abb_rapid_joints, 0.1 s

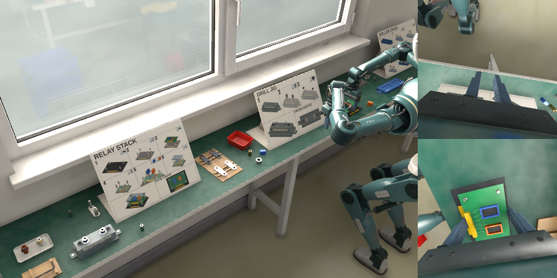R joints 99 20 -110 97 -84 72 -17, 443 -46 24, 1 0 -100, 100 2 1, 85. L joints 123 84 -111 134 101 -96 46, 301 320 131, 0 0 -100, 6 100 0, 28. Torso joints 267. Base. Camera -556 1715 1229, 63 -48 -61, -61 -79 0
T_ROB_R: MoveAbsJ [98.9,20.0,-110.2,96.9,-83.8,71.7,-16.6], vmax, fine, tool0;
T_ROB_R: g_MoveTo 85.3;
T_ROB_L: MoveAbsJ [123.1,84.1,-111.3,134.3,100.5,-96.4,46.4], vmax, fine, tool0;
T_ROB_L: g_MoveTo 27.7;
Set_torso [267.4];
Set_base [0.0,0.0,0.0];

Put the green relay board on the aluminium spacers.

T_ROB_R: MoveAbsJ [98.8,20.0,-110.2,96.9,-83.9,71.7,-16.6], vmax, fine, tool0;
T_ROB_R: g_MoveTo 93.0;
Set_base [0.0,0.2,0.0];
